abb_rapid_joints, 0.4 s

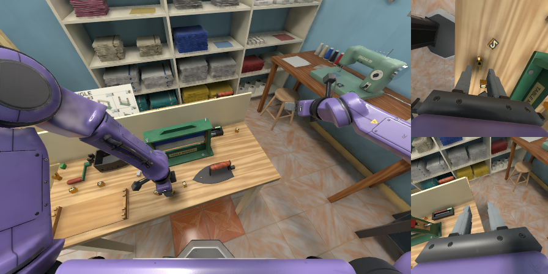R joints 135 79 48 115 51 49 30, 604 -349 324, 82 9 -57, 11 -99 0, 38. L joints 135 4 18 128 -53 -21 -1, 364 157 74, 0 0 -100, 96 28 0, 36. Torso joints 833. Base. Head 0 50. Camera 127 -1 704, 64 0 -77, 0 -100 0
T_ROB_R: MoveAbsJ [135.1,79.2,47.5,115.4,51.3,48.5,29.7], vmax, fine, tool0;
T_ROB_R: g_MoveTo 37.9;
T_ROB_L: MoveAbsJ [135.5,4.4,18.1,127.6,-53.0,-21.2,-1.0], vmax, fine, tool0;
T_ROB_L: g_MoveTo 35.9;
Set_torso [832.7];
Set_base [0.0,0.0,0.0];
Set_head [0.0,50.3];

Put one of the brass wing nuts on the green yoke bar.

T_ROB_R: MoveAbsJ [135.1,79.1,47.5,115.4,51.4,48.4,29.8], vmax, fine, tool0;
T_ROB_L: MoveAbsJ [133.0,2.0,17.0,126.2,-54.6,-18.3,-0.2], vmax, fine, tool0;
